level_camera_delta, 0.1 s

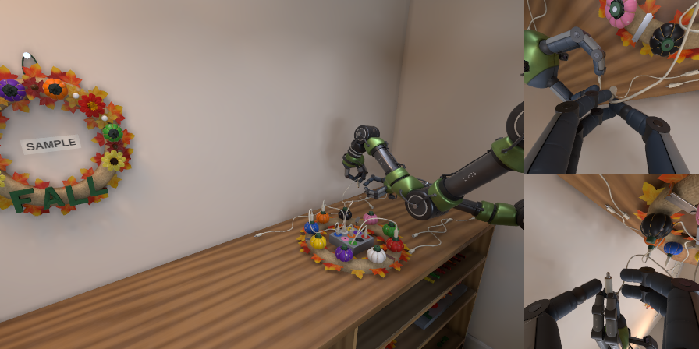R 454 463 1175, -94 21 26, -17 37 -91, 22, tips 0 -20 129, 12 19 130, -12 19 130. L 421 420 1178, 33 87 36, -94 32 10, 0, tips 0 5 143, 12 -9 147, -12 1 143. Base. Camera 630, -1 31 95, 100 3 0

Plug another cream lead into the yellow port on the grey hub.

R542511474499497489501t500499500i500500500m500499500 L494492463497506503500t500478487i500523489m500509494 B500500500
